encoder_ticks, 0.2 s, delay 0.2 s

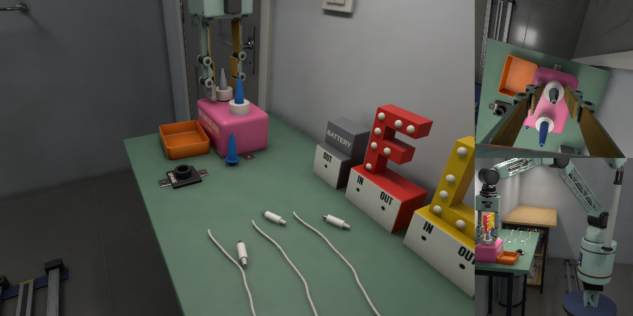R joints -41 46 66 0 67 123, 754 618 127, 0 0 -100, 99 13 0, 54. Torso joints 11. Camera 469 -69 369, 36 78 -51, 90 -43 -1
1587,2575,2804,2046,2814,3452,54,11

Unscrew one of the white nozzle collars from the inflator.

1587,2575,2803,2046,2816,3639,36,11
